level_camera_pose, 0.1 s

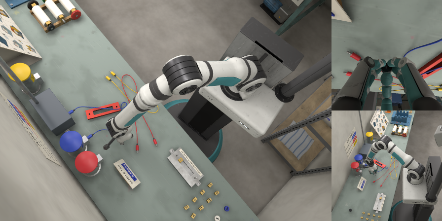R -8 1270 318, 12 98 15, 6 -15 99, 22, tips 0 -16 147, 15 -5 146, 12 15 151, 12 -17 93, -18 -8 151. Base. Camera 1323, 15 93 33, 99 -16 0
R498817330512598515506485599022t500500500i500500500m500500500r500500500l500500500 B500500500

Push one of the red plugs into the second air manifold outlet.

R498816331501600501505499600007m494495497l507504497
